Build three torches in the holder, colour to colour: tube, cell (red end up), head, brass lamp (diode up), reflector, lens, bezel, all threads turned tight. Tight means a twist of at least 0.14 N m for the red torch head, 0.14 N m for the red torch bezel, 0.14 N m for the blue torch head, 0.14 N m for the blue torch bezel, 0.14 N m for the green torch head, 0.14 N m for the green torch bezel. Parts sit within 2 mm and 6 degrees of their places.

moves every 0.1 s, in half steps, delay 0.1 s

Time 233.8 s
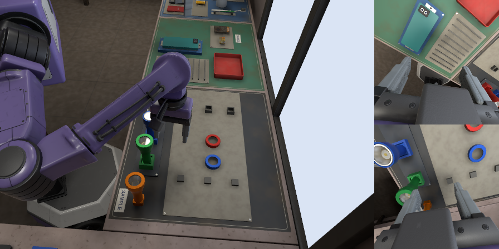C549 R496646369499600500599501484065e432610318 L501626507500600500535500406094e420549514

R597522505501366498500
R596530504501368498500
R591540504501368498500
R584552504502368496500
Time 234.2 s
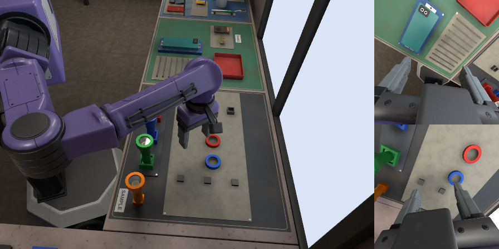C549 R514650370499600499577501564065e444594321 L501626507500600500535500406094e420549514

R574564506502366496500
R562576504501366498500
R544582503501374498500
R527578501501388498500
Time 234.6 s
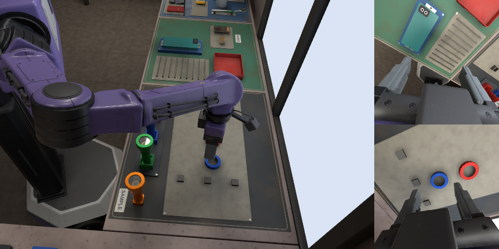C549 R525661370499600499512501599065e454584329 L501626507500600500535500406094e420549514

R513562500501416498500
hold
R500516500501480498500
hold
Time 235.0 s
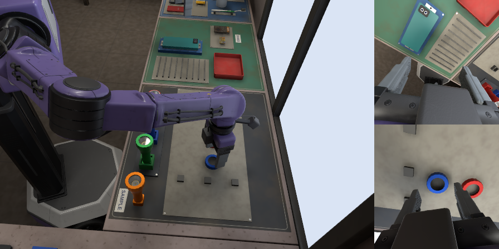C549 R528670370500600500468500595065e459585334 L501626507500600500535500406094e420549514

hold
hold
R500512500500500500500
R499524502
